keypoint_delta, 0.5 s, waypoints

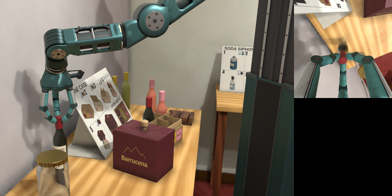R -261 351 960, 0 100 0, 36 0 -93, 18, tips 0 -18 151, 15 9 151, -15 8 151. Base. Camera 537, 1 28 96, 100 -2 0

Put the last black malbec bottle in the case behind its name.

R500482500505500486495500514t500518490i477487484m523488484 B500500500
